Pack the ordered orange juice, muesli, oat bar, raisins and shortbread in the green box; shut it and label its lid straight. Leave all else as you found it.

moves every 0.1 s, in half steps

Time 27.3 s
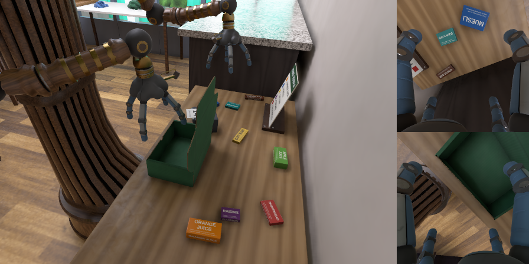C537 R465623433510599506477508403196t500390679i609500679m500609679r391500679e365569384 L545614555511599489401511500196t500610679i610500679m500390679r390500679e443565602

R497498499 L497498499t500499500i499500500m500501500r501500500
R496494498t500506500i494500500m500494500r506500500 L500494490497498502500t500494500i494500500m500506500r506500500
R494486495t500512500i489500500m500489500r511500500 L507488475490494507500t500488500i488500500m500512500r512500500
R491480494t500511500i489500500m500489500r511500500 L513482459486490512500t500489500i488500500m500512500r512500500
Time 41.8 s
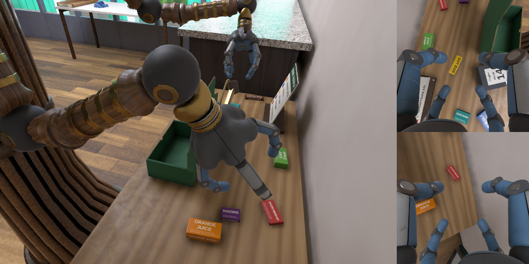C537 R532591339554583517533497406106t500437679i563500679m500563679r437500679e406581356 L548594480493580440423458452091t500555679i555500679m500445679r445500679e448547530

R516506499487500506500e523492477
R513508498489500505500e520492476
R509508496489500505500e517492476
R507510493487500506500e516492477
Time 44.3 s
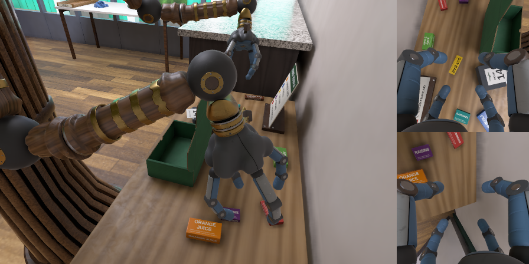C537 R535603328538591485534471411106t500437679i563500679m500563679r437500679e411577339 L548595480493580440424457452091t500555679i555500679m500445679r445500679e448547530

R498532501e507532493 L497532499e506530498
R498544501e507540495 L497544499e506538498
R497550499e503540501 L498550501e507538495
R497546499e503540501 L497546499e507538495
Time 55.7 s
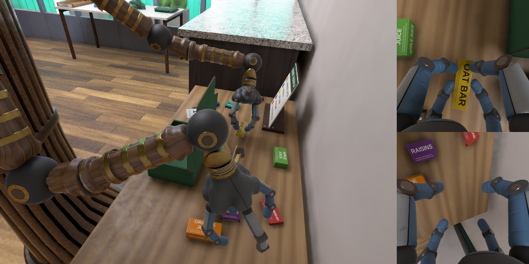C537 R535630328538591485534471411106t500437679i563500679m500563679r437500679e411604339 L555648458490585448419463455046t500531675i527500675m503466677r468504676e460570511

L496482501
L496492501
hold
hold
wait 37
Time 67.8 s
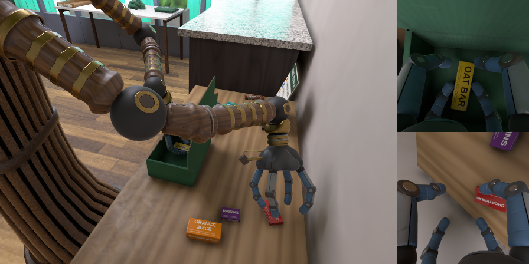C537 R568644354509580441561543567097t500441679i558500679m500558679r442500679e473562347 L498658434548587490547466419065t500544678i543500678m501459678r459500678e438577540

Lm498493502r492498502
Lm498493502
R497500499t500503500i498500500m500498500r502500500 L497498499m498493502r492498502
R497516499t500503499i495500499m500495499r505500499 L497476499m498492502e503498501
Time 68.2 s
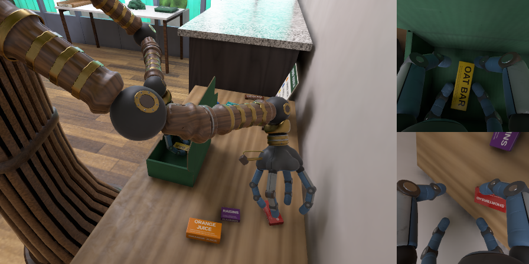C537 R568645354509580441561543567095t500443679i557500679m500557679r443500679e473562347 L498657434547587490547466419070t500544679i544500679m499454679r454499679e438577540

R500532500t500502500i498500500m500498500r502500500 L497448502502500499500m499493502r493499502e507490507
R500538500t500503499i496500499m500496499r504500499 L498426508m501501500r501501500e515478514
R498536501t500502500i498500500m500498500r502500500 L499414516m501504499r504501499e529456524
R496530501i497500500m500497500r503500500 L498408528499504498500m501505499r505501499e526444541
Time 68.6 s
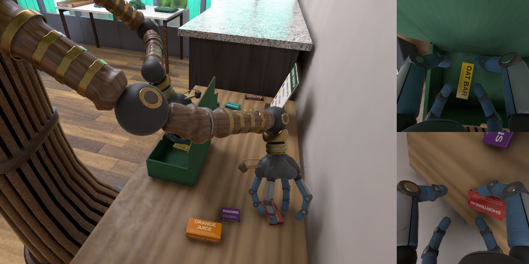C537 R569653354509580440561543567089t500446678i554500678m500554678r446500678e473563352 L498642436548587491546466418072t500544679i544500679m499452679r452499679e441571544

R497522502t500504499i493500499m500493499r507500499 L496410544497506499500e506444557
R495516503t500504500i497500500m500497500r503500500 L495428569497506499500e479444578
R495510503t500508501i493500501m500493501r507500501 L492450591496506498500e456440594
R496504505t500510501i490500501m500490501r510500501 L490474602496506498500e438442597
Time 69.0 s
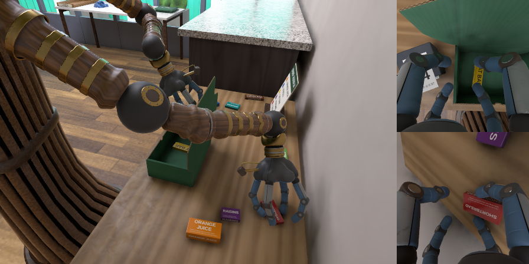C537 R569657355509580440561543567078t500450678i548499678m499548678r451500678e473564355 L497626451549586486542463417069t500544679i544500679m500455679r455500679e437559561

R495504503t500511500i490501501m501490501r511500500 L491492606499504498500e430446588
R497504502t500503499i497501499m501497499r504500499 L494506607502502496500e431452572
R497502499t500502498i495502497m502495497r504500497 L494514604508498494500e451440563
R497502499t500503498i491503496m503492496r507500497 L493518602511494492500e470436548
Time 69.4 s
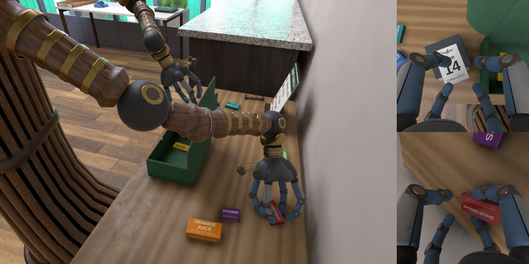C537 R568658356509580440561543567062t500459677i541498678m498541678r461500677e473564356 L496627478553584488540463416069t500544679i544500679m500455679r455500679e422546578

R497502499t500504498r507500497 L494522599515490490500e463462535
L494526597520486486500e455500519
R496496498 L493524592523484484500e455518509
R496484498 L494514572518488487500
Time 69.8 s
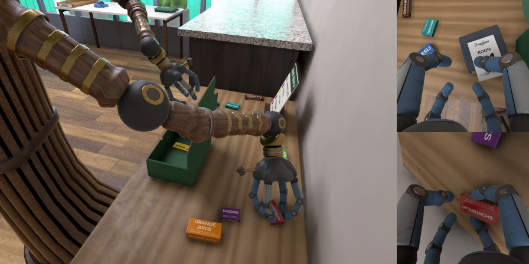C537 R568658356509580440561543567057t500462676i539496677m496539677r467500675e473564356 L495632497560580503544470415069t500544679i544500679m500455679r455500679e411543585

R496470498 L495502549511492492500
R498458497 L499496523507496495500
R498452497 L499498506
R498458497
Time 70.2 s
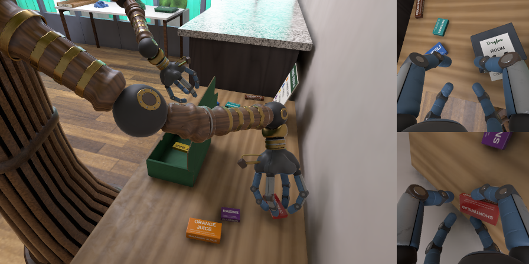C537 R568650356510580441561543567057t500463676i539496677m496539677r467500675e473563350 L495633505563577509545473415069t500544679i544500679m500455679r455500679e408542586

R497468499i494504498
R497482499e508488502
Re506490505
hold
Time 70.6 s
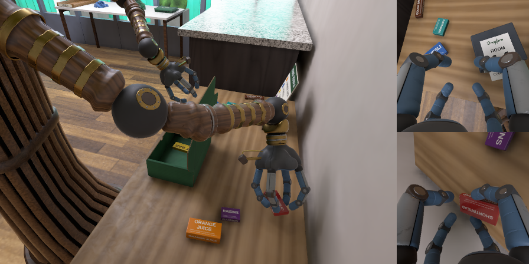C537 R568646356509580440561543567057t500463676i539496677m496539677r467500675e473562348 L495633505563577509546473415069t500544679i544500679m500455679r455500679e408542586

hold
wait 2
R498498497 L499498496
R499498496
hold
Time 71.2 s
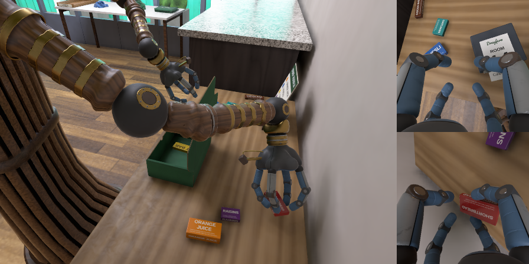C537 R569646356509580440561543567057t500463676i539496677m496539677r467500675e473562348 L495633504563577509546473415069t500544679i544500679m500455679r455500679e408543586

L498498497
hold
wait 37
R470496489503494501500
R440494476504488502500
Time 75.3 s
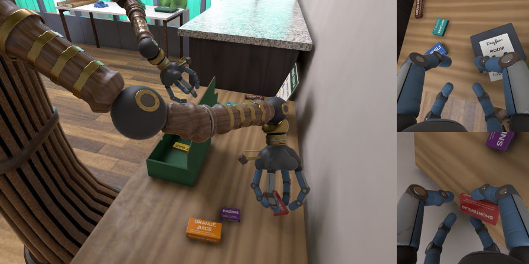C537 R566645355510580441559543568057t500463676i539496677m496539677r467500675e471564345 L495633504563577509546473415069t500544679i544500679m500455679r455500679e408543586

R421494460505486504500
R412492454505488504500
R408488455505490504500
R405488454505490504500
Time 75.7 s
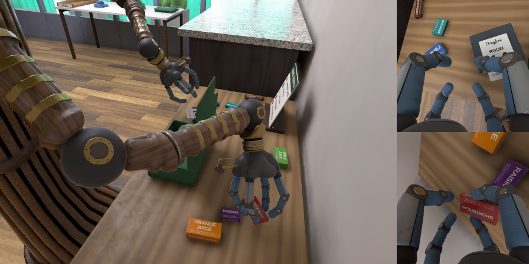C537 R551644348514582445552541575057t500463676i539496677m496539677r467500675e454574323 L495633504563577509546473415069t500544679i544500679m500455679r455500679e408543586

R405486454503488505500
R403484455503488505500
R402484456503490505500
R399484460505488504500
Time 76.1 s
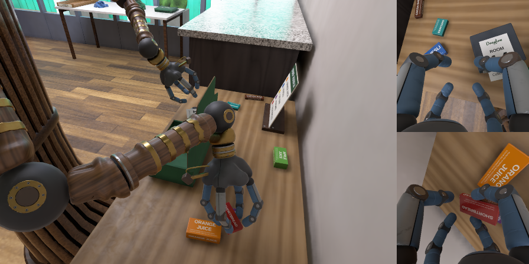C537 R527640337518585450543539582057t500463676i539496677m496539677r467500675e433580307 L495633504563577509546473415069t500544679i544500679m500455679r455500679e408543586

R396482470505486504500e408504442
R395478475503484505500
R396478487505482507500
R399478502506480505500
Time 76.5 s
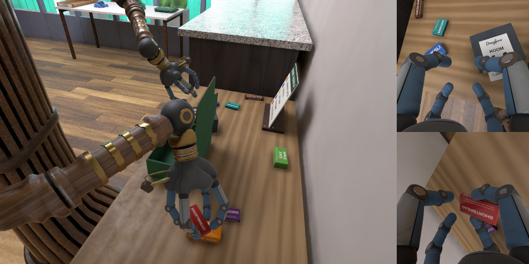C537 R505636333523587456531536588057t500463676i539496677m496539677r467500675e411580294 L495633504563577509546473415069t500544679i544500679m500455679r455500679e408543586

R403476521505476504500
R406476541505472504500
R419476561504470502500
R435478579503468501500
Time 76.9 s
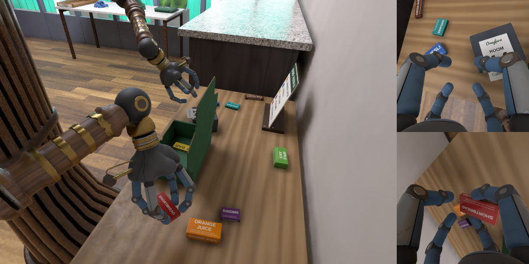C537 R487631339530588464514534593057t500463676i539496677m496539677r467500675e398575286 L495633504563577509546473415069t500544679i544500679m500455679r455500679e408543586

R455482590503470501500
R473486594502472499500e537512518
R486490592502474499500e546520531
R497492590501476497500e552522537
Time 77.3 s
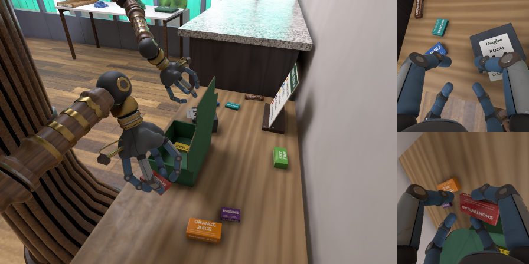C537 R479627360539588473492533594057t500463676i539496677m496539677r467500675e405577288 L495633504563577509546473415069t500544679i544500679m500455679r455500679e409543586

R503496593499478496500e559524547
R511498597498478497500e563526556
R517504595497480495500e559528561
R520510588498482494500
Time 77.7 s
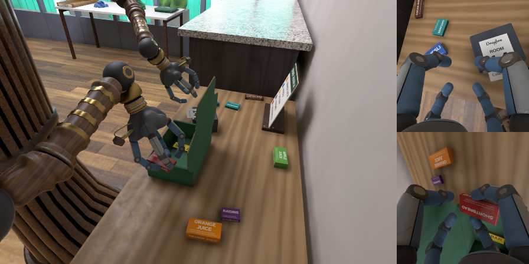C537 R482627384546586479476535591057t500463676i539496677m496539677r467500675e419582301 L495633504563577509546473415069t500544679i544500679m500455679r455500679e409543586

R524516581498484494500
R528522578498484494500
R531534576498486494500
R532550570499488496500e525520553
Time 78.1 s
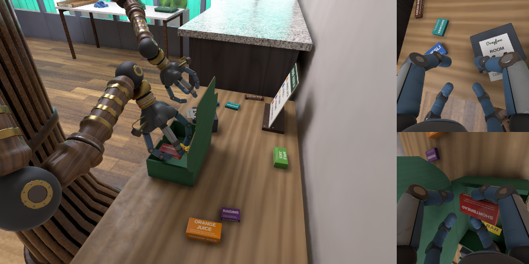C537 R489633402551584482467538586057t500463676i539496677m496539677r467500675e429587314 L495633504563577509546473415069t500544679i544500679m500455679r455500679e408543586

R528566554499490496500e496528544
R520578535499492496500e486524532
R511576516e489514515
R503568505
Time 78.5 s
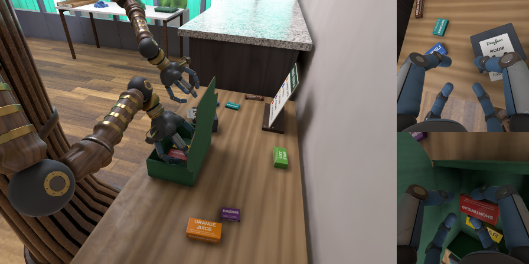C537 R494649412553583483463540584057t500463676i539496677m496539677r467500675e428592323 L495633504563577509546473415069t500544679i544500679m500455679r455500679e408543586

R502554499
R499538496
R498520497t500498501i496504499m504496499r497500501
R501502497t500493502i504504501m504503501r490500503
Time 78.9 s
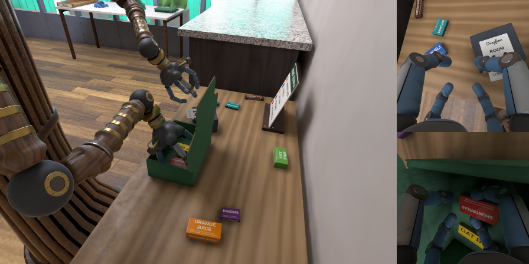C537 R494658412554583484463540584057t500462676i539496677m496539677r467500675e427593323 L495633504563577509546473415069t500544679i544500679m500455679r455500679e408543586

R502494496t500488503i510504502m504511502r484500504
R504494495t500488502i512504502m504512502r485500503
R502496496i512503501m503512501
Rt500497500i511502501m502511501
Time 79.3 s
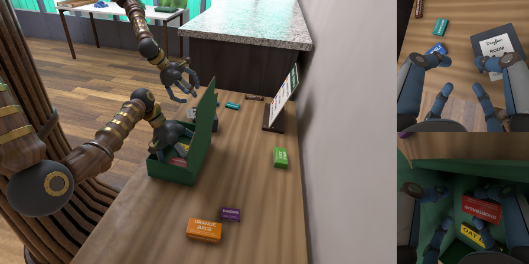C537 R495656412554583484463540584077t500449679i546499678m499546678r451500679e428592323 L495633504563577509546473415069t500544679i544500679m500455679r455500679e408543586

Ri510502501m502511502
Ri510502502
Rm502510502 Lt500501500i501500500
R496484498i510502502m502510502 L492500479t500507500i506500500m500494500r494500500
R495456496501500502500m502511503 L486502451498500501500t500512500i512500500m500488500r489500500e515534480
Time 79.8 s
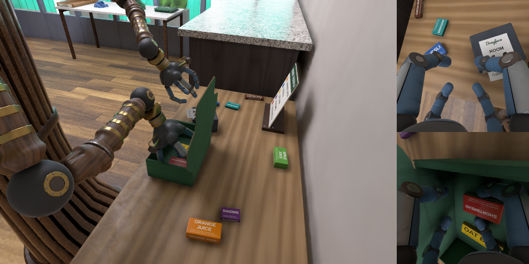C537 R495655412554583484463540584086t500449679i554501679m501554679r449500679e428592323 L495633503563577509546473415072t500546679i546500679m500454679r454500679e409544585

R493432493502498503500i501500501m500501501 L473504426497502502500t500515500i515500500m500484500r484500500e523546470
R488420489502498506500i495499500m499495500 L462506410496504505500i512500500e531548461
R480416478504498512500i494499499m498493499e499492484 L451508405497504507500e532552456
R469416466506498520500m499495499 L447508406496504508500m500498500e531554454
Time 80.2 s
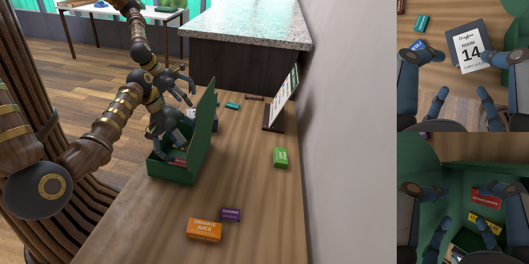C537 R492638409549586487460535584086t500449679i554501679m501554680r449500679e428590319 L487635484560580506545472415102t500561679i560500679m500439679r439500679e415555577

R461426447509496528500 L443506408496506508500e526554450
R454440427510494532500 L442506409498506508500e528554446
R456454412510496532500 L440506410498504508500e528556439
R462462403508496529500 L441506407498504508500e525558434
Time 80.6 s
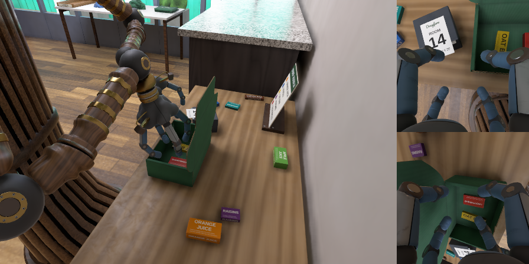C537 R482625395530595496450519585083t500449679i552501679m500552679r449500679e421586306 L474637464555583502543473414103t500561679i561500679m500439679r438500679e421567565

R469464400507496524500 L442506409497504507500e520560427
R478466398505498521500 L444506410497504507500e515562424
R488464399503498515500 L448506407497504507500e512562419
R496462400501498509500 L451506408e507560412
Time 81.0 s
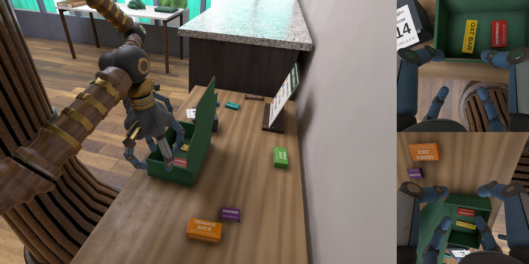C537 R477617373516599501446508584083t500449679i552501679m500552679r449500679e409578291 L462638443551586498542474413103t500561679i561500679m500439679r438500679e424581548

R503462403498500504500 L454504405498502504500e502558408
R510460405496502501500 L457504403498504504500e495556406
R518456407494502495500 L463504401497502502500e488554401
R528454410493502490500 L469504400497502502500e479550400
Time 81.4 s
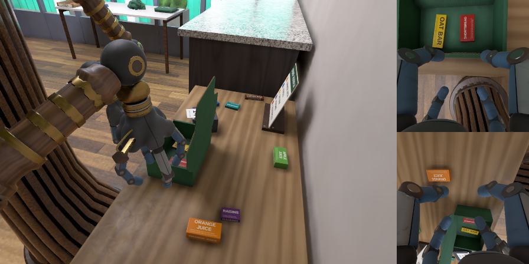C537 R480608351516599499446510584083t500449679i552501679m500552679r449500679e399569280 L453639421548587497541474413103t500561679i561500679m500439679r438500679e423594526

R537452416491502484500 L476502399496502501500e474546399
R543452422489504481500 L485502398e469542400
R549456430488504476500 L496502403496502498500e463534404
R552460442489504474500e488442462 L506502411495502496500e461526413
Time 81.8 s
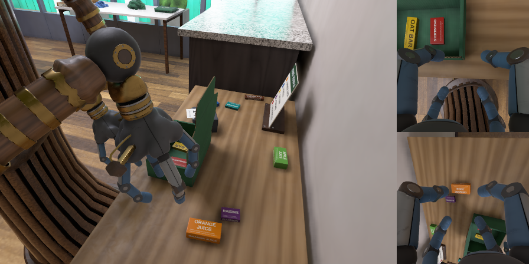C537 R490598332529595492450522584083t500449679i552501679m500552679r449500679e394561274 L449640398547588495541473413103t500561679i561500679m500439679r438500679e416604502

R551464450487504475500e494442463 L513500420494500495500e466520424
R545472464490504478500e496472483 L517498437e467514438
R539478475492504481500e495494496 L521498449495500496500e465512449
R536480478493502483500 L522500455494500495500e489504459
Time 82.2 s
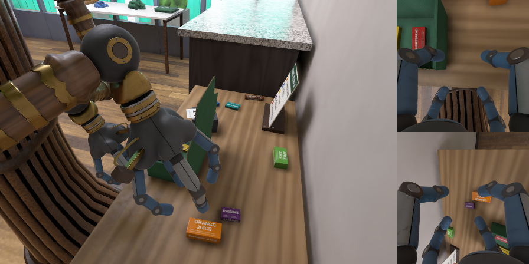C537 R501592323543589484458536583083t500449679i552501679m500552679r449500679e394553269 L453641382548587494541471414103t500561679i561500679m500439679r438500679e407607486

R538478478492502481500 L524500454e538488467
R546476475494502480500 L534498447495500493500e584470466
R552474473494502480500 L543496443495498493500e602458461
R551472472492502481500 L554496438494498495500e596452455
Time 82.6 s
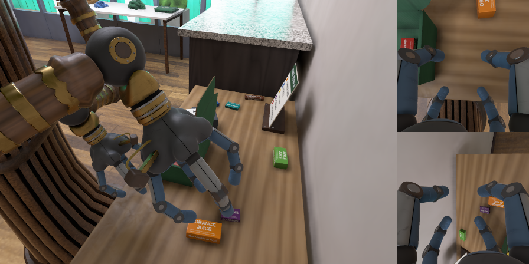C537 R512586317555581479464546582083t500449679i552501679m500552679r449500679e395552269 L459642371551586493541469415103t500561679i561500679m500439679r438500679e421602478

R541472474495502486500 L567494432493498493500e577454449
R526476482 L577494432493498490500
R510486493499500496500 L583494437493498490500
L586494445493500493500
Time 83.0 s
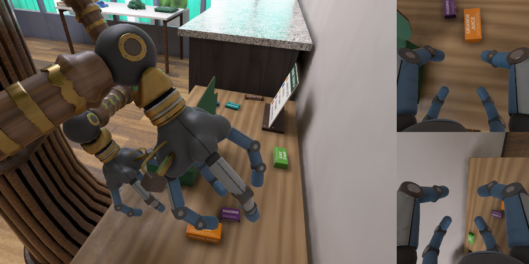C537 R520582312559577476468549581083t500449679i552501679m500552679r449500679e397551268 L475642356556582493542464417103t500561679i561500679m500439679r438500679e435593465

L587494454493500493500
L591492459492498491500
L596492463492498491500
L601494466493498490500
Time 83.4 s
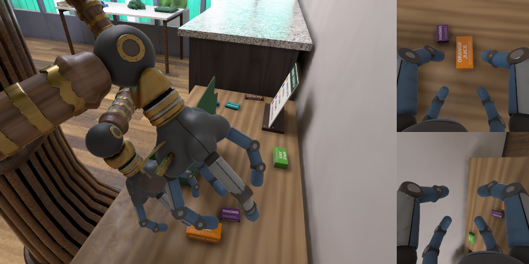C537 R520582312560577476468550581083t500449679i552501679m500552679r449500679e396551268 L495642346560579491541459419103t500561679i561500679m500439679r438500679e442585457

L603494470493498490500
L597494474494498492500
L577494485494498495500
L553492492494500495500
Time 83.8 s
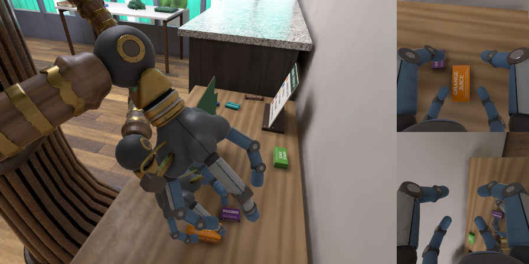C537 R520582312560577476468550581083t500449679i552501679m500552679r449500679e396551268 L515643340564576491542455421103t500561679i561500679m500439679r438500679e448577449

L528490498
hold
hold
hold
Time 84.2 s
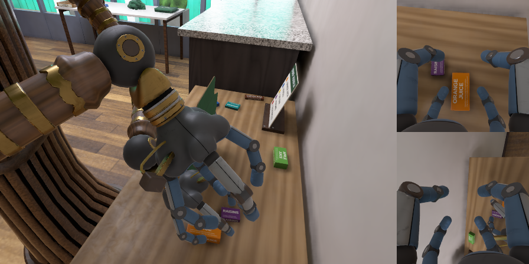C537 R519582312560576476468550581083t500449679i552501679m500552679r449500679e396551268 L518642340565575489541453421103t500561679i561500679m500439679r438500679e449576449

hold
L499498503
R498498504 L501498504
L499496506
hold
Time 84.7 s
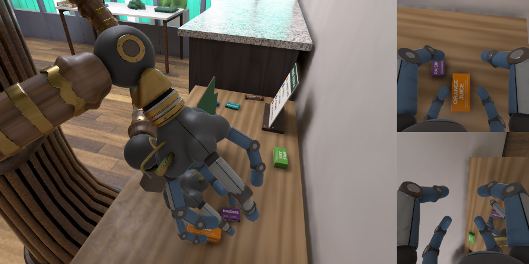C537 R520582312560577476468550581083t500449679i552501679m500552679r449500679e396551268 L519642340566575489540453422103t500561679i561500679m500439679r438500679e449576449

hold
hold
R498498504 L497512502t500499500m500501500r501500500
L496526505t500496499i495500499m500506499r506500499
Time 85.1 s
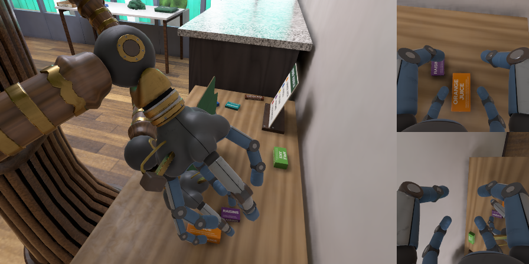C537 R520582312560577476468550581083t500449679i552501679m500552679r449500679e396551268 L519644340566575489540453421102t500561679i561500679m500439679r439500679e448576449

L495530506t500498500i498500500m500502500r502500500
R497496502 L495528506500502500500t500497500i497500500m500503500r503500500
L493526505t500494499i493500499m500507499r507500499
L496524505t500499500i500500501m500501500r500501500
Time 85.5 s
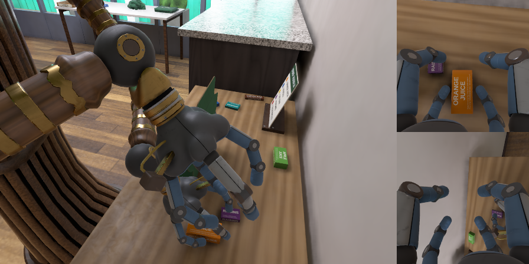C537 R519582312560577476468550581083t500449679i552501679m500552679r449500679e396551268 L518651341565575489540453421090t500555678i556500678m500445678r445500678e447578449

L497522502t500497499i496500499m500505499r505500499
L497518502t500499501i499500501m500501501r501500501
L497512502t500493500i493500500m500507500r507500500
L494506502t500489501i489500501m500511501r511500501
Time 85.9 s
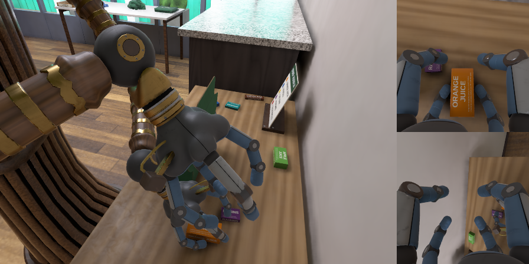C537 R519582312560577476468550581083t500449679i552501679m500552679r449500679e396551268 L518655341566575489540453421082t500551679i552500679m500449679r448500679e446578448

L494504502t500488500i488500500m500512500r512500500
L495502503t500500499i499500500m500501500r500500499
L495500503t500501499i499500498m499502498r502499498
L495500503t500499498i496500497m499506496r506499497
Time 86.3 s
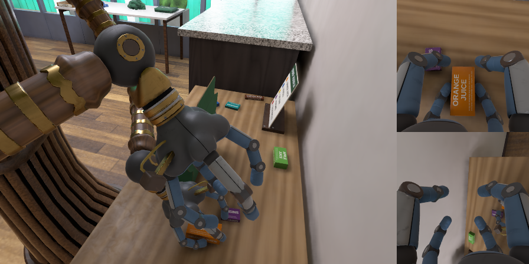C537 R519582312560577476468550581083t500449679i552501679m500552679r449500679e396551268 L517656341565575489540453421072t500546678i546500678m501454678r453501678e445579448

L494500502t500496498i493500497m499508496r508499497
L494500502t500493498i491500498m499510497r511499497
Li494500499
L498494501
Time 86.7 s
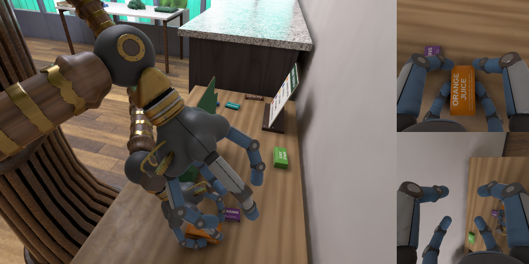C537 R519582312560577476468550581083t500449679i552501679m500552679r449500679e396551268 L516656341565575489540453421062t500539676i537500675m504458677r457504677e445579448

L499482503t500499500
L499468503
L497458502
L497452502
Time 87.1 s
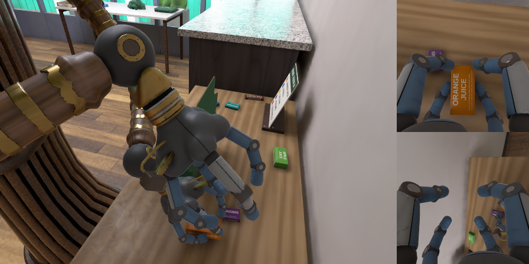C537 R520582312560577476468550581083t500449679i552501679m500552679r449500679e396551268 L516649341565575488540453421061t500539676i536500675m504458677r458504677e446579450

L499456503
L499466503
L498482501
hold
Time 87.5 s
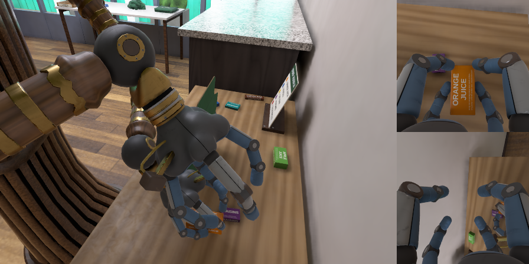C537 R519582312560577476468550581083t500449679i552501679m500552679r449500679e396551268 L517644342565575488540453421061t500539676i536500675m504458677r458504677e448578451

hold
hold
hold
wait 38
L472496512500498500500
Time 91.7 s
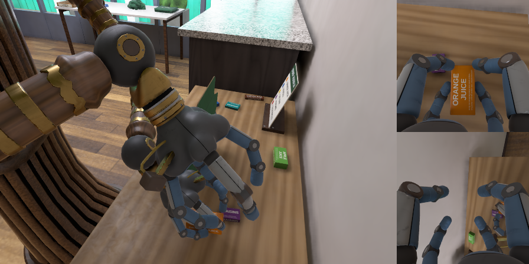C537 R520582312560577476468550581083t500449679i552501679m500552679r449500679e396551268 L516644342566575489540453421061t500539676i536500675m504458677r458504677e448578451

L443494523
L419486524503496501500
L406476522506492501500
L402466524506492501500
